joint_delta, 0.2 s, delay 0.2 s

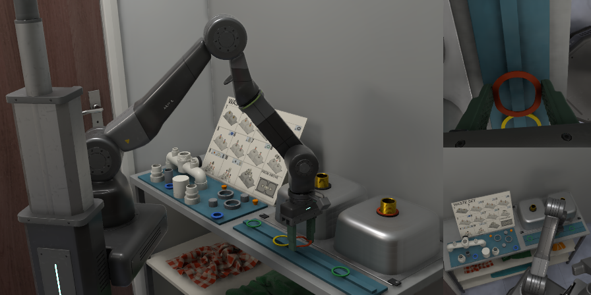R joints 72 57 87 0 37 -122, 157 -503 44, 0 0 -100, -77 64 0, 54. Torso joints 470. Base. Camera -1185 -648 781, 91 24 -33, 24 -97 -5

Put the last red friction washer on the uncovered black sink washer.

R495471499500530505499
